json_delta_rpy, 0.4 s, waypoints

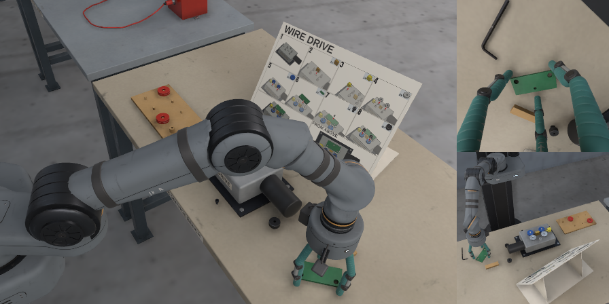R 610 -277 14, -1 0 -100, -96 26 1, 90. Base. Camera 161 -584 877, 39 60 -70, 84 -54 2

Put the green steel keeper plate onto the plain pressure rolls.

{"arm": {"position": {"x": -0.2, "y": 0.1, "z": 0.3}, "rotation": {"roll": -0.2, "pitch": -0.2, "yaw": 0.1}, "grip": 0.43}, "base": {"forward": 0.0, "left": -0.6, "turn_left": 0.0}}
